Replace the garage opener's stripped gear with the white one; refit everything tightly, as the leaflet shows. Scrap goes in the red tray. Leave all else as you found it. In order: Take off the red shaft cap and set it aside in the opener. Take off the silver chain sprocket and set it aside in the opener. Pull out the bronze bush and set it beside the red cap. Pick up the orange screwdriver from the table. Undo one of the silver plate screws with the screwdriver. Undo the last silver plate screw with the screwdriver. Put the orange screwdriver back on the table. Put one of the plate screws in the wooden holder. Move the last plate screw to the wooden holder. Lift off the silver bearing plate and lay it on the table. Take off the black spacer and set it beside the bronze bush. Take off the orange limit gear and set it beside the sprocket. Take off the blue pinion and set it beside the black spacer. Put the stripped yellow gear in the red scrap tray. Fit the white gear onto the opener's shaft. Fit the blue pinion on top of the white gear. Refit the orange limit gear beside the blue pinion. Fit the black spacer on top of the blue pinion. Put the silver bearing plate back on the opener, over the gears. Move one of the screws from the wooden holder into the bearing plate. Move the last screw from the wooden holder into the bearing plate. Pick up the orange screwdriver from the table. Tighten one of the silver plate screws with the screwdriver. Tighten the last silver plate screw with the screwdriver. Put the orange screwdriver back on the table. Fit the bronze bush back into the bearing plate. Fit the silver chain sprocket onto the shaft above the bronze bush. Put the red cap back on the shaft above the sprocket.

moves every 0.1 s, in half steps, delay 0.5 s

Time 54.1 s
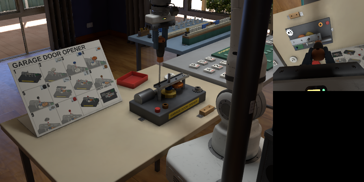C526 R516589530500600500407500462031e566507455

R500500500498612499500
R500498500500614500500
R500498500500614500500
R500500500499606502500
R500500500499566502500
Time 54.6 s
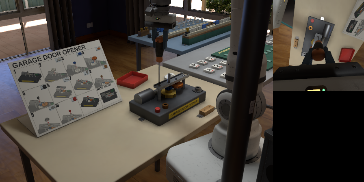C526 R516589530500600500421500561031e565507455

R500498500500524500500
hold
R500500500
R500502500500504500500
R500508500500516500500
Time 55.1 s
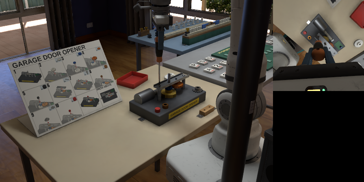C526 R516589530500600500507500600031e565507455

R500512500500520500500
R500510500500474500500
R500508500500420500500
R500508500501392498500
R500508500501386498500
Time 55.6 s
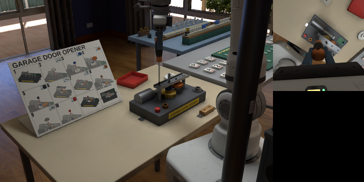C526 R516589530500600500514500599031e565507455

R500508500501384498500
R500508500501384498500
R500508500501384498500
R502508501500386500500
R501508503500386500500
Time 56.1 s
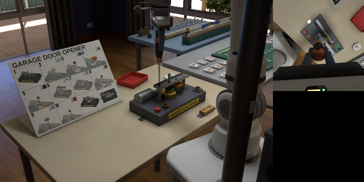C526 R516590530500600500463500593031e565507455

R499508502501384498500
R500508500501384498500
R500508500503386499500
R500508500503386499500
R499508502501384498500
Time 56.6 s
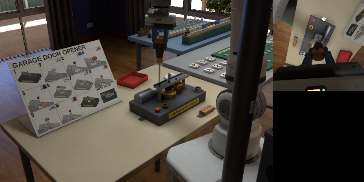C526 R516590530500600500401500515031e565507455

R499508502501384498500
R501508503500384500500
R502508501500386500500
R500508500501386498500
R500506500503384499500
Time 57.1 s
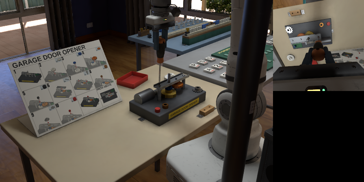C526 R516590530500600500438500422031e565507455

R500506500503384499500
R499506502500386500500
R499506502501386498500
R499506502501384498500
R500506500500392500500
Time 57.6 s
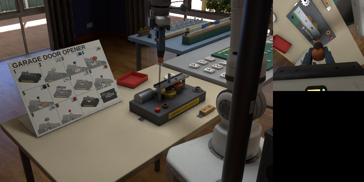C526 R516590530500600500537500407031e565507455

R500506500500432500500
R500506500500474500500
R500506500500494500500
hold
R500504500
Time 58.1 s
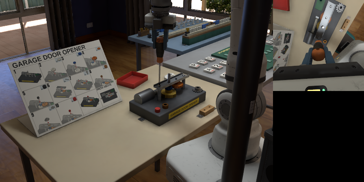C526 R516590530500600500599500485031e565507455

R500494500
R500482500500504500500
R503476502500530500500
R510478503500562500500
R517484507500588500500
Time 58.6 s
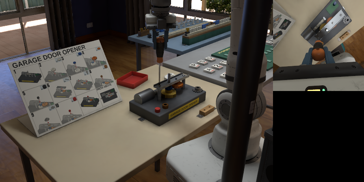C526 R516590530500600500600500505031e565507455

R525488509499602502500
R528494511499608502500
R529498514498610499500
R529498514498610499500
R527498513500610500500
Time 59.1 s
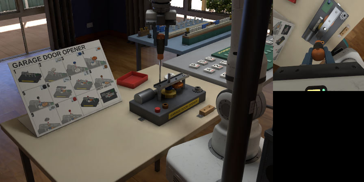C526 R517586531500600500597500475031e566507454

R527500513500610500500
R526500515500610500500
R527502517500610500500
R524502518500610500500
R522502522499610502500
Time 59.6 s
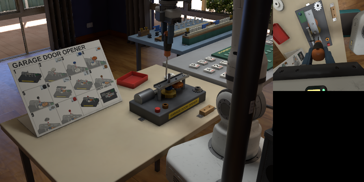C526 R525585534500600500530500405031e567507453

R519502524499610502500
R519502524500612500500
R518500526500610500500
R518500526499610502500
R519500524499610502500
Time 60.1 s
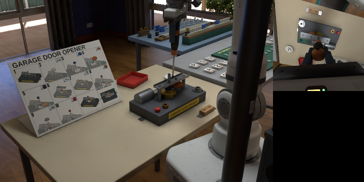C526 R532585538500600500435500424031e567507455

R519498524500610500500
R519498524500610500500
R519498524500610500500
R518498526499610502500
R519498524499610502500
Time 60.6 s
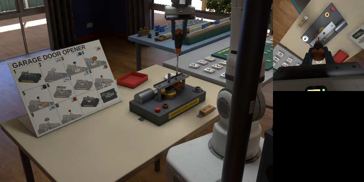C526 R537586545500600500401500516031e566507459

R519500524500610500500
R517502523500610500500
R516506520500606500500
R513510514500586500500
R507512508500562500500
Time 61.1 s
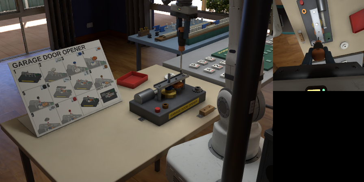C526 R542585552500600500462500593031e566508464

R503508504500534500500
R502502501500512500500
hold
hold
R495506502
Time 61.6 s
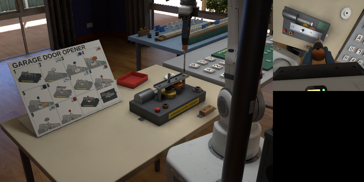C526 R546587557500600500549500587031e566509468

R492512502
R495514502
R498512499
R500512500502502501500
R500512500500494500500
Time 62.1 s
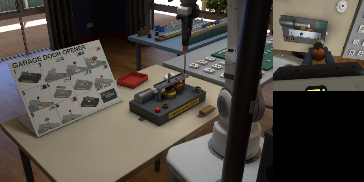C526 R546588557500600500557500582031e566509468

R500510500500454500500
R500510500500410500500
R498510499500390500500
R498510499500386500500
R498510499500386500500
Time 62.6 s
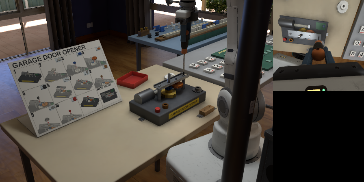C526 R545591557500600500557500582031e565509469

R500510500500386500500
R500510500500384500500
R500510500500384500500
R500510500500386500500
R500510500500386500500
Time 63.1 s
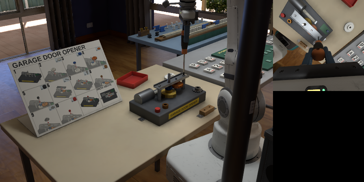C526 R545591557500600500477500597031e565509469

R500510500501384498500
R500510500501384498500
R500510500500386500500
R501510503500386500500
R501510503501386498500
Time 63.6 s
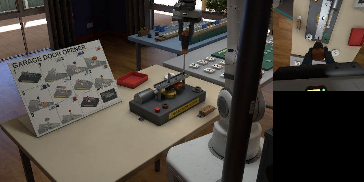C526 R545591557500600500404500529031e565509469

R499510502501384498500
R499510502501384498500
R501510503500386500500
R501510503500386500500
R499510502501386498500
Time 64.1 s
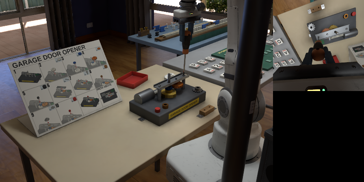C526 R545591557500600500427500431031e565509469

R499510502501384498500
R499510502500392500500
R501510503500432500500
R500510500500474500500
hold
